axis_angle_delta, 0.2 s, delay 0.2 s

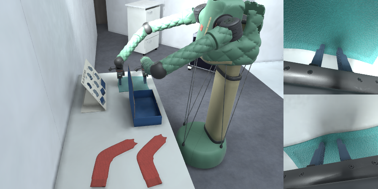R 812 -185 21, 0 1 -100, -4 -100 -1, 32. L 583 -177 22, 0 0 -100, -4 -100 0, 32. Base. Camera 880 1547 1013, -13 -83 -55, -99 15 0

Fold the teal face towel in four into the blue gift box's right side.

right position: -0.1 0.1 -0.9; rotation: -1.00 0.07 -0.07 0.4; gripper: 2.2
left position: -0.1 0.1 -1.0; rotation: -1.00 0.09 -0.01 0.3; gripper: 2.2
base: 0.0 0.0 0.0
